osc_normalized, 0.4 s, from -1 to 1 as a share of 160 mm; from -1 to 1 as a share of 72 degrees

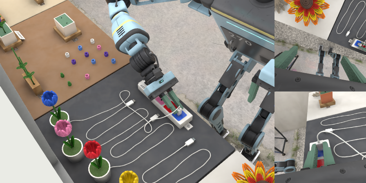R 444 -70 835, 13 87 -47, 99 -14 0, 15. L 449 218 1101, 0 0 -100, 0 -100 0, 110. Base. Camera 945 307 1718, -41 -47 -78, -69 72 -7

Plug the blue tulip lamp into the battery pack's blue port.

[-0.001, -0.001, -0.061, 0.000, 0.000, 0.000, 1.00, 0.000, 0.000, 0.000, 0.000, 0.000, 0.000, -1.00, 0.000, 0.000, 0.000]
